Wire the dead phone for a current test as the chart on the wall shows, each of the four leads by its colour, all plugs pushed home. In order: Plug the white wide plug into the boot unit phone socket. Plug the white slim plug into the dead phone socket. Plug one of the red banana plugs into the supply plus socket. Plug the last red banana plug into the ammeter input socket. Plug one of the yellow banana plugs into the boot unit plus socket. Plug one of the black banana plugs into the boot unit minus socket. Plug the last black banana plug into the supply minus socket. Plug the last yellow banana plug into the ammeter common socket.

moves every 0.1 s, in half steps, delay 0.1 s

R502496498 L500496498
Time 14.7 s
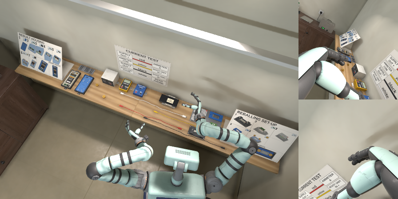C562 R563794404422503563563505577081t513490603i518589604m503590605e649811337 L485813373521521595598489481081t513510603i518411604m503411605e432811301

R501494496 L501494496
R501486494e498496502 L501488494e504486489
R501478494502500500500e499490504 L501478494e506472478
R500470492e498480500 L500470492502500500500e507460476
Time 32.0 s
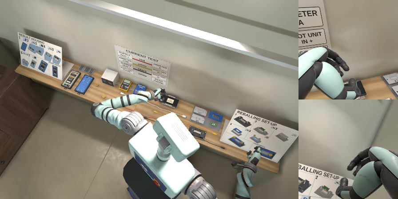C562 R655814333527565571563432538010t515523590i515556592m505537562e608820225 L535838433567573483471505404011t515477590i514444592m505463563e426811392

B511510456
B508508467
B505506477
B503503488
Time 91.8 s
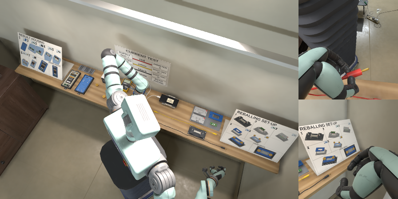C562 R604836315501572569600495504010t515523590i515556592m505537562e539812222 L467856432444578529491459591002t514472590i516454591m505462553e442766462

L445522532506538501500
L445524532506538499500
L447524531506538499500
L450524533508536498500
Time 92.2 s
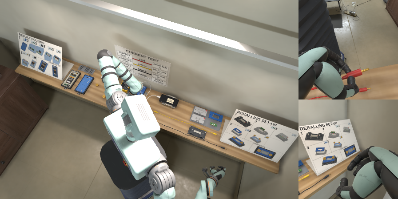C562 R604836315501572569600495504010t515523590i515556592m505537562e539812222 L454862440458576549519455587002t514472590i516454591m505462553e435767460

L452526533507536496500
L452526533505538497500
L454528534505538497500
L456528534505536497500
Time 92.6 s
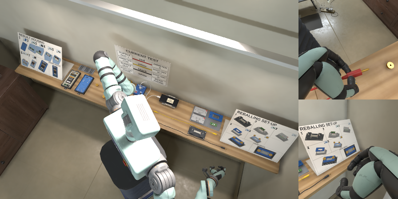C562 R604836315501572569600495504010t515523590i515556592m505537562e539812222 L445868447473574561539451578002t514472590i516454591m505462553e431767458

L456528534505536495500
L458528533505538495500
L460528533503538495500
L464528532503536495500e493504497
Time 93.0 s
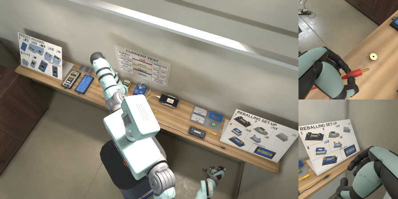C562 R604836315501572569600495504010t515523590i515556592m505537562e539812222 L436875455494573569558447562002t514472590i516454591m505462553e426768456

L466528532503536495500
L468528533503538495500
L470526533503538493500
L472526530503536493500
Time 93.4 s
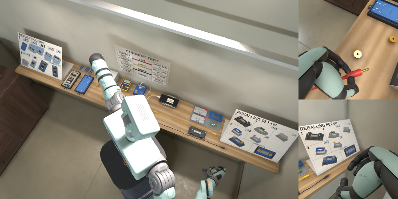C562 R604836315501572569600495504010t515523590i515556592m505537562e539812222 L429882463516571569571443542002t514472590i516454591m505462553e425770456

L474526530503536493500
L476524532501536494500
L480522531501536496500
L484522530501538496500
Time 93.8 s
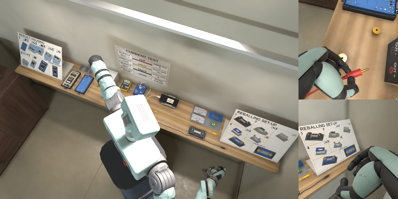C562 R604836315501572569600495504010t515523590i515556592m505537562e539812222 L424888470538569562577439520002t514472590i516454591m505462553e423773455

L487520527501538494500
L489518527499536494500
L491518526499536494500
L495514526499536494500
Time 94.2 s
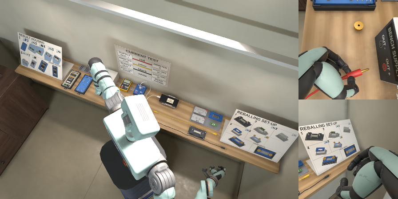C562 R604836315501572569600495504010t515523590i515556592m505537562e539812222 L421894476557566548577436498002t514472590i516454591m505462553e421778454

L499512525499526496500
L501510522500514498500
L503504514500506500500t501492496i501507496
Lt501494498i501505498
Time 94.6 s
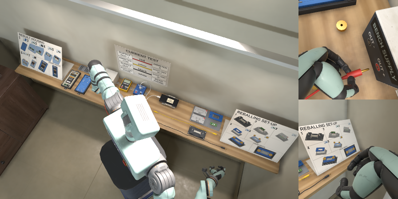C562 R604836315501572569600495504010t515523590i515556592m505537562e539812222 L420897481568565535572433484002t514472590i516454591m505462553e420783453

Lt501495498i501504498
L502496500
Lt500495498
hold
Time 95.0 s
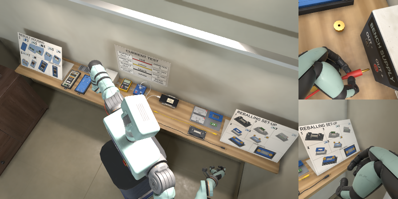C562 R604836315501572569600495504010t515523590i515556592m505537562e539812222 L421898482568565535573433483002t515472591i516453592m505462553e420783453

hold
L504496497
hold
hold
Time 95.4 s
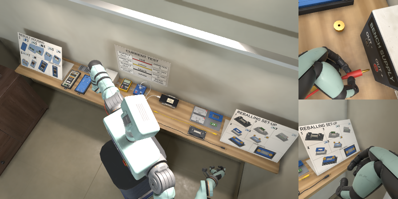C562 R604836315501572569600495504010t515523590i515556592m505537562e539812222 L421898482568565535573433483002t514473591i516453592m505462553e420783453

hold
hold
L502496510
L506494517
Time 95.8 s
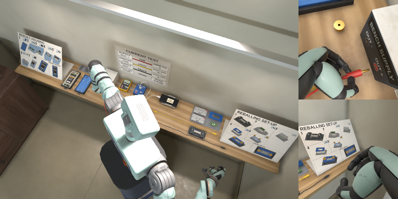C562 R604836315501572569600495504010t515523590i515556592m505537562e539812222 L421897481568565535573433483002t514473591i516453592m505462553e420783453

L507494515
L506496511
L504498509
L504498507
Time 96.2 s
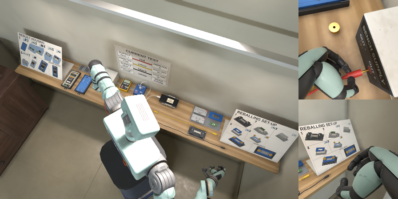C562 R604836315501572569600495504010t515523590i515556592m505537562e539812222 L422897485568565535573433483002t514473591i516453592m505462553e421783454

hold
hold
Lt502495498
Lm500500501
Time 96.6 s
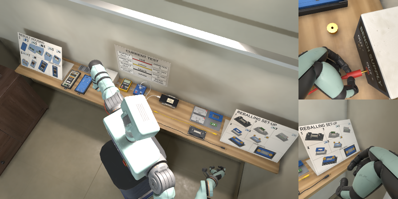C562 R604836314501572569600495504010t515523590i515556592m505537562e539812222 L422897486568565535573433483002t514472591i516453592m505462553e421783454

Lt502494497i501505497
L502496502t502490495i501509495
L504496501t502485492i502513492
L504496501t503482490i503515490
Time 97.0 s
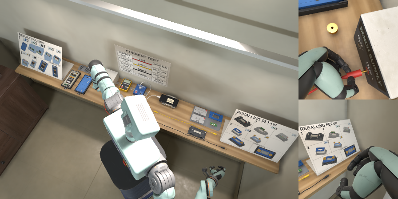C562 R604836314501572569600495504010t515523590i515556592m505537562e539812222 L422897486568565535573433483002t514472590i515453591m505462554e421783454

L503496504t504480488i504517488
L506496507t504479486i504519486m500500499
L507496513t504478485i504520485
L507496515
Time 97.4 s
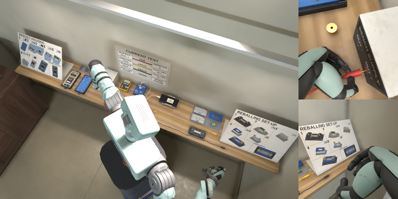C562 R604836314501572569600495504010t515523590i515556592m505537562e539812222 L423897486568565535573433483002t514472590i516453591m505462554e421782454

L509496514t504479486
L509496514
L510496518
L512498520
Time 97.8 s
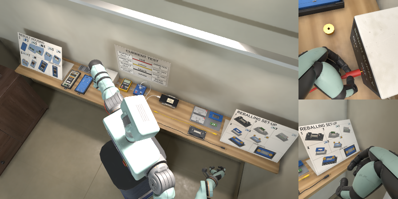C562 R604836314501572569600495504010t515523590i515556592m505537562e539812222 L423896487567565535573433484001t513471590i515453592m505462553e421782454

L512498520
L510498518
hold
hold
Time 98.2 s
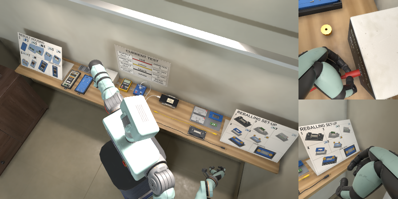C562 R604836314501572569600495504010t515523590i515556592m505537562e540812222 L424896489567565535573433484001t512470590i515452592m505462553e422783454

hold
R488526531494506501500 L505498505t504484491i503517489
R475554558490512502500 L500498498t501494497i501506497
R470564570491520504500 L500498498t500501500i499500500
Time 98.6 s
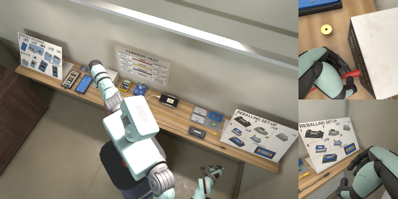C562 R602840318503574567600495501010t515523590i515556592m505537562e539817225 L424896489568565535573433483001t513471590i516452592m505462553e422783454

R466566570489528506500 Lt499501500i499499500
R465562567491534506500 L500496498t500502500i500498500
R468556560493536504500 L497494496t500502500i500498500
R470550553495536503500 L492488493t500506501i499493499m500500501
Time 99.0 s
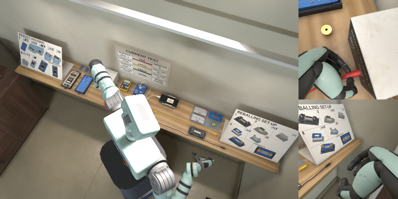C562 R595855333515579560598498478010t515523590i515556592m505537562e531840247 L423896489568565535573433483004t512473590i515450593m505462553e421782454

R473546548497536505500e447538599 L485480489t501509500i499491499m500501505
R476542544497536505500e470522580 L480466484500494500500t501506500m500502506
R481538537498532502500e490514559 L481454479500486502500t502502500i500496500m500501506
R490522522500520500500e499506533 L490460482501476504500i500499500m500500505
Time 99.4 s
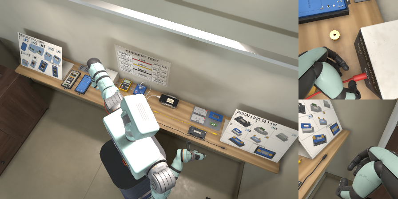C562 R588866345529581551587500450010t515523590i515556592m505537562e520850271 L418890486565565539574434487015t513480591i514442592m505464558e419775453

L499472486501468504500
L502476489500464502500m500500503
L502478489498462502500
L502478491499464504500
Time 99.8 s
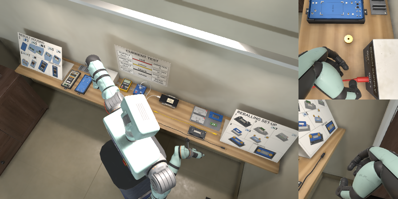C562 R588867346531581550585500447010t515523590i515556592m505537562e520851273 L418885484551567555576436508014t514479591i514441592m505464562e420769453

L500478492501464504500
L502476489499462504500
L504474489499462504500
L504474489499464504500
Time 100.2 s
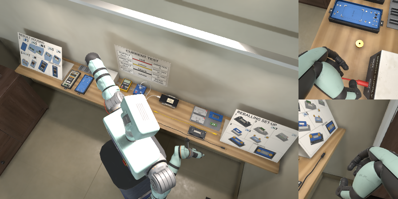C562 R588867346531581550585500448010t515523590i515556592m505537562e520851273 L417880482534568565574438527014t514479591i514441592m505464562e421765453

L504474489499464504500
L506474491499462504500
L506474489499462504500
L506474489496464503500
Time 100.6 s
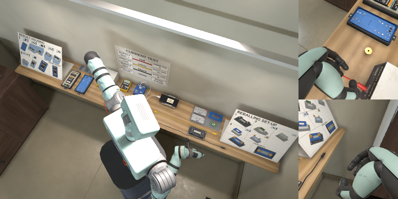C562 R588867346531581550585500448010t515523590i515556592m505537562e520851273 L417875480512569571565440547014t514479591i514441592m505464562e420761452

L508474490496464503500
L508474490497462505500
L508472488497462505500
L510472488496464503500
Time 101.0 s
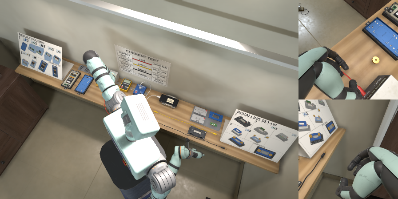C562 R588867346531581550585500448010t515523590i515556592m505537562e520851273 L418869478487571569548444567014t514479591i514441592m505464562e419757450

L510472488496464503500
L510472490496462503500
L510472490496462503500
L514470489496464503500
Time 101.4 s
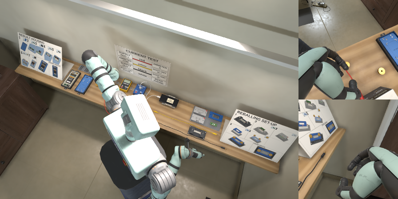C562 R588867346531581550585500448010t515523590i515556592m505537562e520851273 L420863475468573560528446580014t514479591i514441592m505464562e419755449

L514470489496464503500
L514472489496464503500
L514472489494462501500
L514472489494462501500
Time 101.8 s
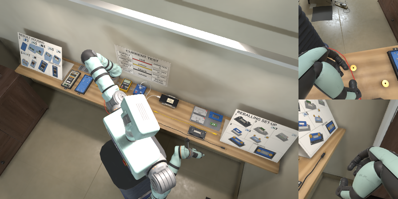C562 R588867346531581550585500448010t515523590i515556592m505537562e520851273 L422857472451574546504450586014t514479591i514441592m505464562e418753448

L516472489496464501500
L516472489496464501500
L516472489494464501500
L518472490494464501500
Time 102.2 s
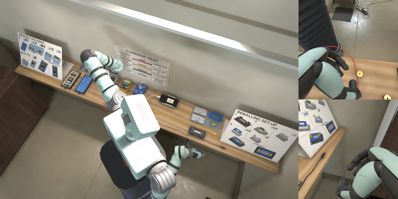C562 R588867346531581550585500448010t515523590i515556592m505537562e520851273 L425852470441575530483452586014t514479591i514441592m505464562e418752447

L520472490496462499500
L520472488496462499500
L520474488494464499500
L522474487494464499500e493502495
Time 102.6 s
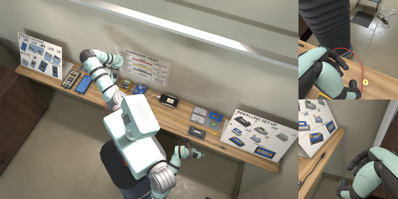C562 R588867346531581550585500448010t515523590i515556592m505537562e520851273 L429847467436576509459456580014t514479591i514441592m505464562e417751447

L522474489496464499500
L524476489495464497500
L524476487493464497500
L526476488495464497500
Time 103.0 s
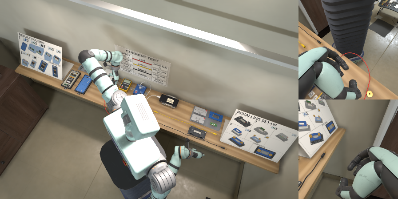C562 R588867346531581550585500448010t515523590i515556592m505537562e520851273 L434842464438577488438460567014t514479591i514441592m505464562e416751445

L528478488495464497500
L528478488495462497500
L529478490495462495500
L531480490495464495500
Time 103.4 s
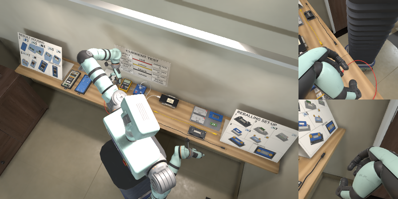C562 R588867346531581550585500448010t515523590i515556592m505537562e520851273 L440837461446578469420464548014t514479591i514441592m505464562e414750444

L531482490497464495500e487500488
L532484489497464495500e478510484
L534484487495464495500e474516481
L536486488496464493500e473516479
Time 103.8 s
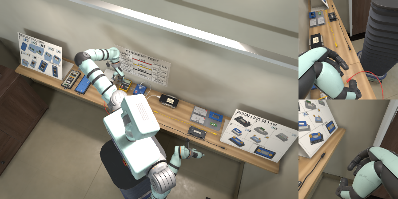C562 R588867346531581550585500448010t515523590i515556592m505537562e520851273 L448834459460578453409468525014t514479591i514441592m505464562e411750441

L537488490496464493500e478514482
L539488490496464493500e480510482
L541490489498462492500
L543492491498462492500
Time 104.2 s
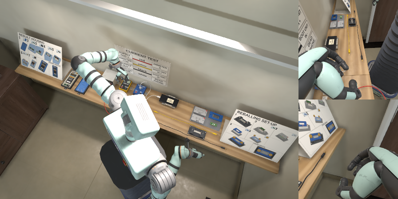C562 R588867346531581550585500448010t515523590i515556592m505537562e520851273 L458831456482579441404474495014t514479591i514441592m505464562e405753435

L543492491498464492500
L545494491500464492500
L547498490500464492500
L549500492500464490500
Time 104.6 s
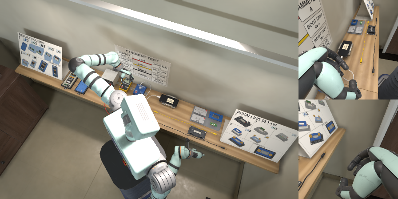C562 R588867346531581550585500448010t515523590i515556592m505537562e520851273 L467831455500579438406478472014t514479591i514441592m505464562e403753433

L552500493502464489500
L553502491502464489500
L555506491502464489500
L558508492504464489500
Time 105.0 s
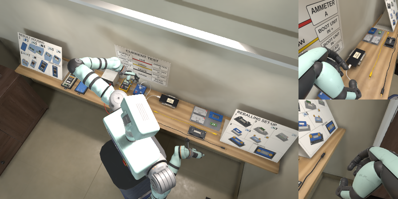C562 R588867346531581550585500448010t515523590i515556592m505537562e520851273 L480832453523578442416485447014t514479591i514441592m505464562e402753432

L560508492504464489500
L562510493504464489500
L566512492506466489500
L567512490508466488500e538510543
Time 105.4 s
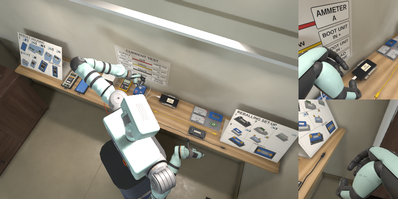C562 R588867346531581550585500448010t515523590i515556592m505537562e520851273 L494834452544576452433493426014t514479591i514441592m505464562e405754436

L569508490509466486500e561500559
L577500486509470486500
L578496482508474488500
L548498486507484492500e562506542
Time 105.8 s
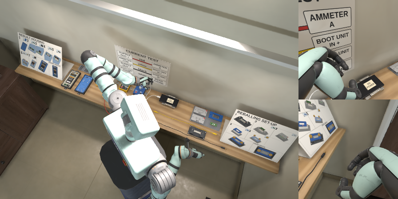C562 R588867346531581550585500448010t515523590i515556592m505537562e520851273 L510836451561573469453502412014t514479591i514442592m505464562e418754448

L517498492
hold
hold
hold
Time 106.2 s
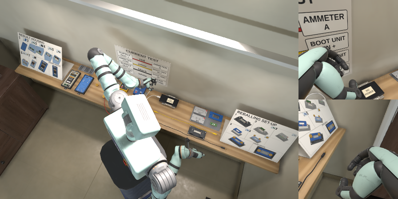C562 R588867346531581550585500448010t515523590i515556592m505537562e520851273 L514836450564572474457505410014t514479591i514442592m505464562e426755453

hold
R501500496 L503498495
hold
R501498496
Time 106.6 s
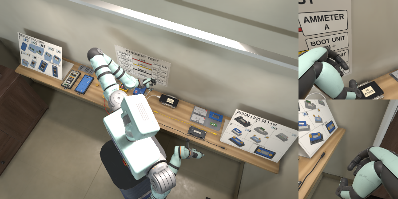C562 R588867346531581550585500448010t515523590i515556592m505537562e519851273 L514836450564572474457506410014t514479591i514442592m505464562e426755453

hold
hold
hold
B498503503
B494512510
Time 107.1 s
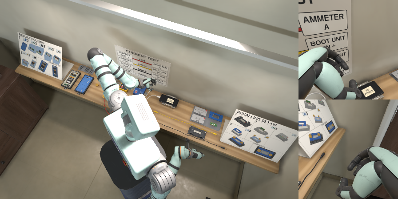C562 R588867346531581550585500448010t515523590i515556592m505537562e519851272 L514836450564572474457506410014t514479591i514442592m505464562e426755453

B488523520
B482534530
B477543538
B473549543
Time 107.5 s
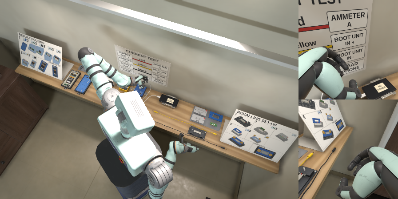C562 R577868359526581553589501454010t515523590i515556592m505537562e513851280 L495836457565573479464506407014t514479591i514442592m505464562e409755455

B471552546
B472552547
B474548544
R509500494500500502500 B477542538
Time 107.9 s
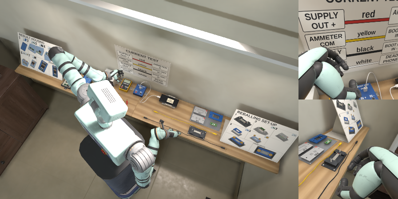C562 R543867386519581556595499469010t515523590i515556592m505537562e494851298 L447836471568572489479505402014t514479591i514442592m505464562e362755453

B481534530
B487524521
B494512510
B498507506
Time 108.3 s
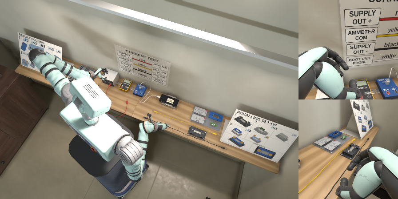C562 R529867395515581557597500475010t515523590i515556592m505537562e487851304 L427836472569572494485506401014t514479591i514442592m505464562e345755451

B498514511
B496526521
R487494507 B493538530
B490547538
